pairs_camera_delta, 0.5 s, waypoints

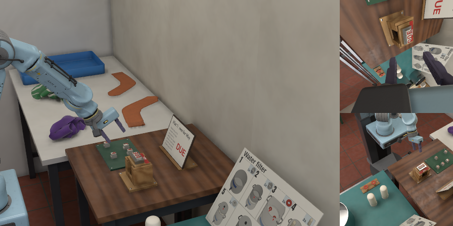R -216 91 1699, 48 75 45, 80 -59 13, 53. Base. Camera 991, -1 -91 -42

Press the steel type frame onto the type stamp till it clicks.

done
